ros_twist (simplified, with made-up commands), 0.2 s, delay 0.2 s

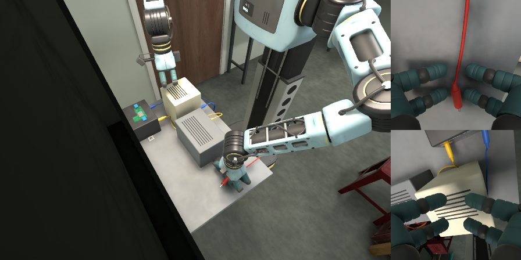R 459 -20 175, 4 16 -99, -26 -95 -17, 19, tips 19 -18 109, 19 18 109, -19 17 109, -19 -17 109. L 410 335 -6, -4 0 -100, -16 99 0, 19, tips 19 18 109, 19 -17 109, -19 -18 110, -19 18 110. Base. Camera 627 531 662, -25 -54 -81, -88 48 -4

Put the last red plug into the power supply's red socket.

right_twist: {linear: {x: 0.000, y: 0.000, z: 0.000}, angular: {x: 0.00, y: 0.00, z: 0.00}}
right_gripper: {position: 0.019}
right_thumb: {thumb_x: 0.000, thumb_y: 0.000, thumb_z: 0.000}
right_index: {index_x: 0.000, index_y: 0.000, index_z: 0.000}
right_middle: {middle_x: 0.000, middle_y: 0.000, middle_z: 0.000}
right_ring: {ring_x: 0.000, ring_y: 0.000, ring_z: 0.000}
left_twist: {linear: {x: -0.001, y: 0.000, z: 0.002}, angular: {x: -0.01, y: 0.00, z: 0.00}}
left_gripper: {position: 0.019}
left_thumb: {thumb_x: 0.000, thumb_y: 0.000, thumb_z: 0.000}
left_index: {index_x: 0.000, index_y: 0.000, index_z: 0.000}
left_middle: {middle_x: 0.000, middle_y: 0.005, middle_z: -0.004}
left_ring: {ring_x: 0.000, ring_y: 0.000, ring_z: 0.000}
cmd_vel: {linear: {x: 0.000, y: 0.000}, angular: {z: 0.00}}
